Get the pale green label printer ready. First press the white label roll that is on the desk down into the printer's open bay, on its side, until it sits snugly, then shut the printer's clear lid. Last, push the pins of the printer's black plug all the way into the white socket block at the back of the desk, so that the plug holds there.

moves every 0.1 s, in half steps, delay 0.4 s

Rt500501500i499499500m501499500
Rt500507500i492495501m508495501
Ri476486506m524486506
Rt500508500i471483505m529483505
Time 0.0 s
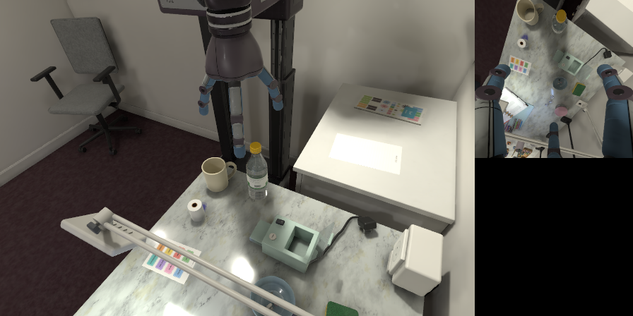C544 R498565344500600500585500448142t500418647i571541647m429541647e494503369

Rt500509500i471483502m529483502
Ri471483498m529483498
Ri474485496m526486497
Ri478487496m522487496
Ri486492496m516491496
hold
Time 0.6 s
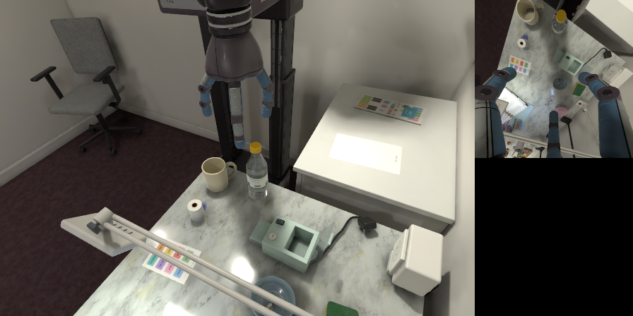C544 R498565344500600500585500448096t500429647i542524652m458524652e494503369

hold
hold
R479500507498514490500
R454498514495528480500
R423494524494546468500
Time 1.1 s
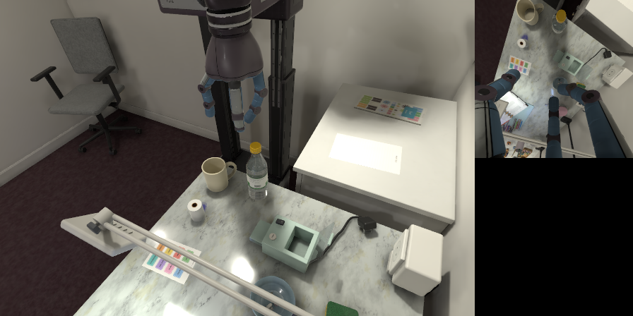C544 R498565344500600500585500448047t500433647i513507647m489506647e494503369

R405488532495556460500
R395482534497562453500
R391476536500564452500
R390468534506564449500
R391462536509562448500
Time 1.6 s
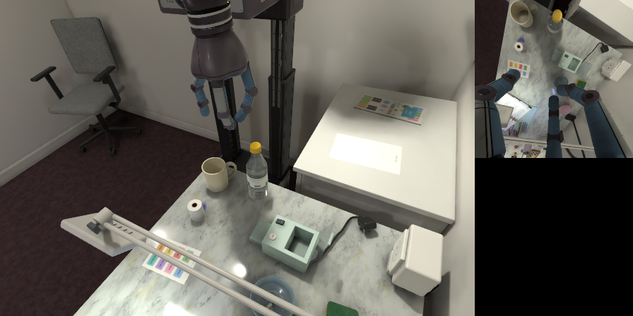C544 R490565347512599497575489434046t500433647i512507646m490506647e478503375

R393456535513560446500
R393452535517556446500
R392446533521554444500
R394442532525550443500
R402440531526546446500
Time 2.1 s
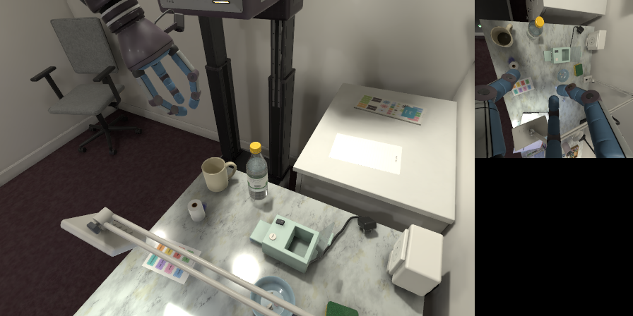C544 R468558354543589486529472409046t500433647i512507646m490506647e444503388

R412444529526538451500
R427450524523530459500
R440458518519522465500
R464472512512514477500
R481486506
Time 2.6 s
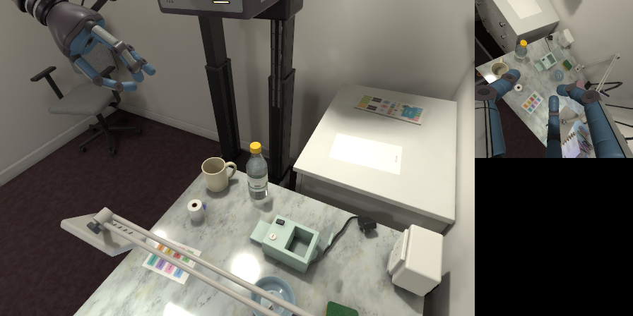C544 R447546361569569477483486403046t500433647i512507646m490506647e415503397

hold
hold
hold
R500502500
R502506499
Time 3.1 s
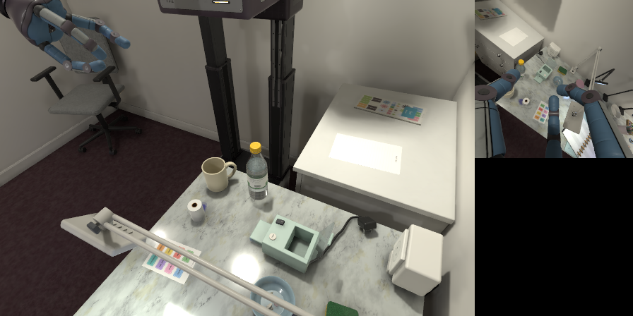C544 R437539364578557474468501405046t500433647i512507646m490506647e404503400

R502514499e502514499
R500524500e500522500
R500532500e500530500
R500538500e500538500
R500546500e500546500
R500554500e500552500
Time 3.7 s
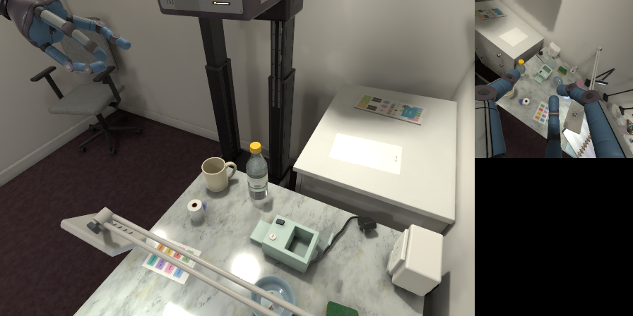C544 R438540364578557474468501405046t500433647i512507646m490506647e405505399

R500562500e502556499
R500568500e504558498
R500570500e504558498
R500568500e502556499
R498566501e502556499
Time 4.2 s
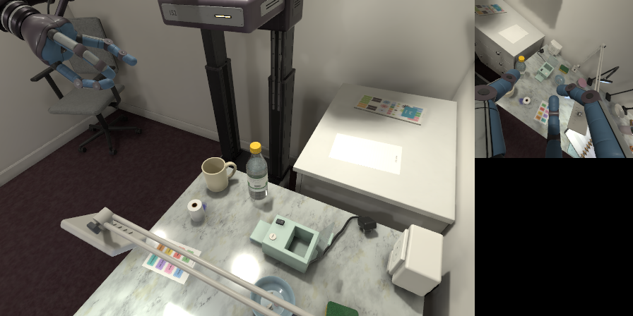C544 R438550364578557474468501405046t500433647i512507646m490506647e405515400

R500566500e502556499
R500564500e500556500
R500562500e500556500
R500562500e499556498
R498562501e499556498
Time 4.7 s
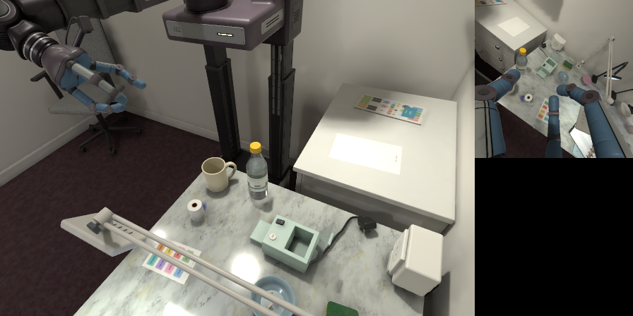C544 R438564364577559475468501405046t500433647i512507646m490506647e405528399

R500564500e499556498
R500564500e499556498
R500564500e501556497
R500564500e501556497
R500566500e501556497
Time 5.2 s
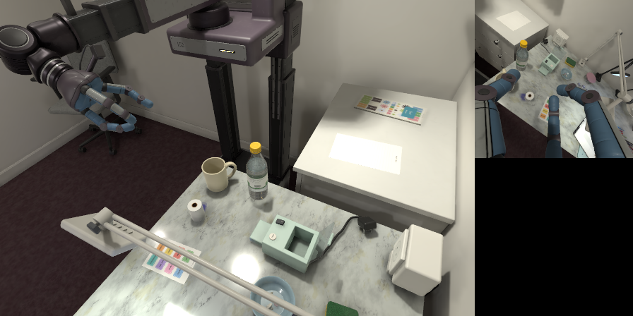C544 R438576364577559475468501405046t500433647i512507646m490506647e405540399

R500562500e499556498
R499562498e499556498
R499562498e499556498
R500564500e500556500
R500566500e502556499
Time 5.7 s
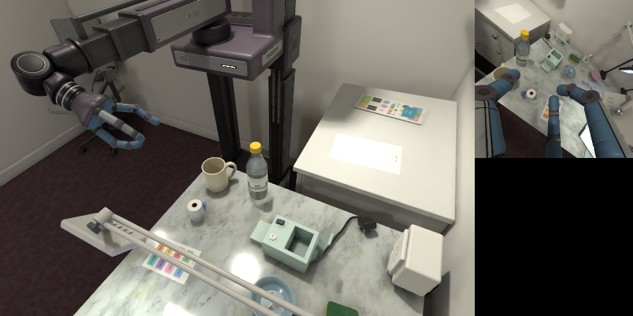C544 R438588364577559475468501405046t500433647i512507646m490506647e405550399

R500564500e502556499
R500564500e500556500
R500562500e500556500
R498564501e500556500
R498562501e500556500
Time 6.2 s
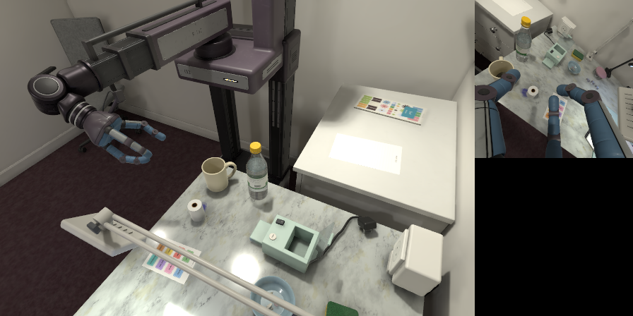C544 R438601364577559475468501405046t500433647i512507646m490506647e405565399

R500564500e500556500
R500564500e502556499
R500566500e502556499
R500562500e500556500
R500564500e500556500
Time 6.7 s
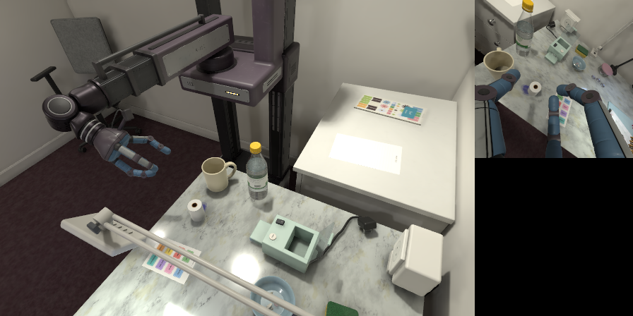C544 R437614364577559475468501405046t500433647i512507646m490506647e405578399

R500562500e500556500
R500562500e500556500
R500558500e500556500
R500554500e498556501
R500546500e496550500
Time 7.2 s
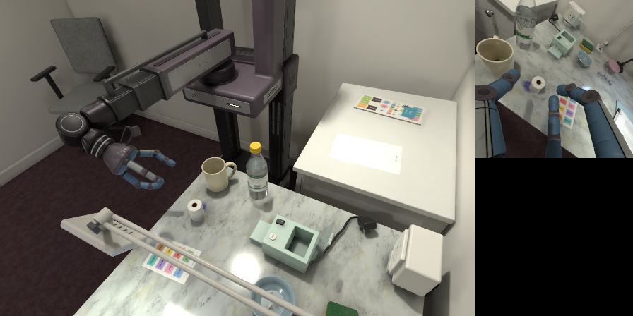C544 R438626364577559475468501405046t500433647i512507646m490506647e405590399

R500536500e498538501
R500524500e500526500
R500514500e500514500
hold
hold
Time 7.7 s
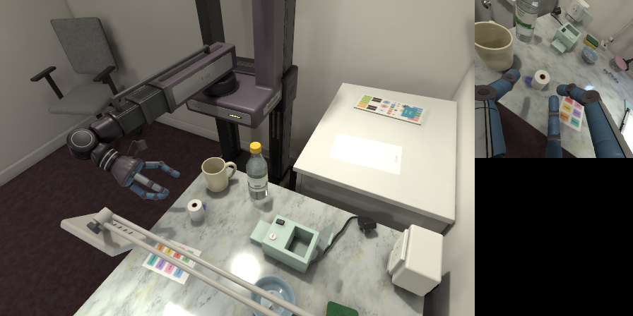C544 R438637364578557474468501405046t500433647i512507646m490506647e405602399

hold
R500502500
R500512500e500512500
R500528500e500528500
R500548500e502544499
R500564500e504554498
R500570500e504558498
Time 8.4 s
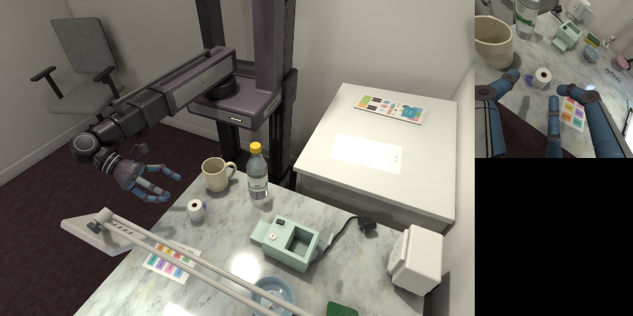C544 R438639364578557474468501405046t500433647i512507646m490506647e405604399

R500570500e504558498
R500566500e502556499
R500560500e500556500
R500550500e496556500
R498534501e496540500
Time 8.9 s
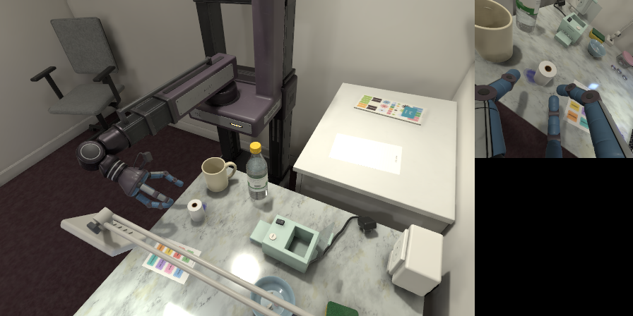C544 R438648364577558475468501405046t500433647i512507646m490506647e405612399

hold
hold
hold
R513498494
R526500489
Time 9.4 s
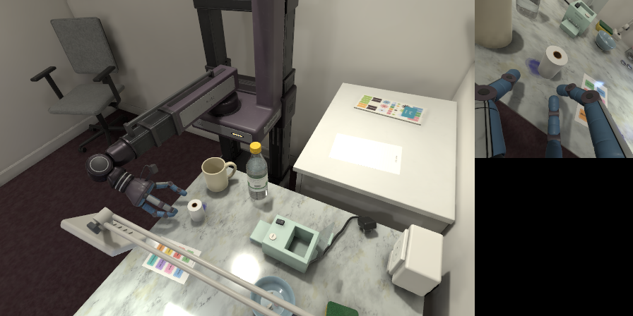C544 R438660364578557474468501405046t500433647i512507646m490506647e405625400

R544500480
R552500479
R555498480
R548498485
R540498491
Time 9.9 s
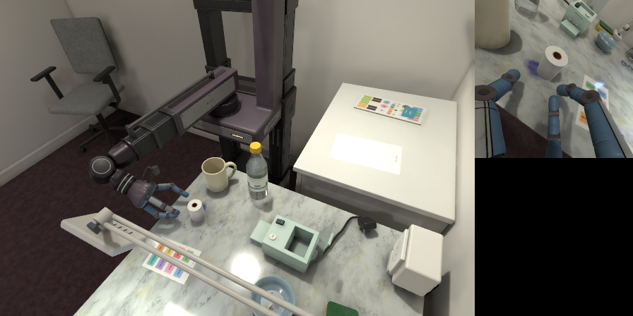C544 R441660362578557474468501405046t500433647i512507646m490506647e407625398

R530500498
R520500500
hold
hold
hold
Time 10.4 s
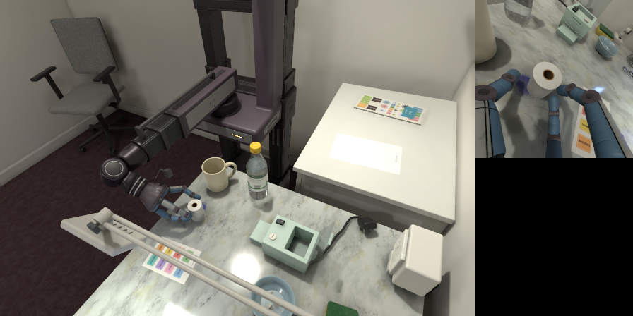C544 R451660359578557474468501405046t500433647i512507646m490506647e416625396

Rt500513500
Rt500527500
hold
hold
Rt500515498i499498500
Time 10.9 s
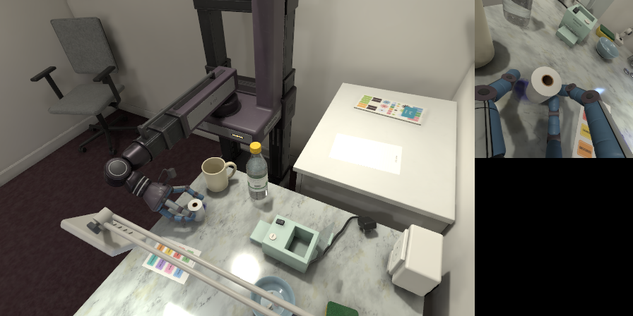C544 R452660359578557474468501405044t500436647i512507646m490506647e417625397

Rt500520496i499496500m500496500
Rt500524493i498493499m500494499
Rt500526492i497489498m500490498
R500500500t500527491i496484495m499485496
Rt500527491i494479492m499480495
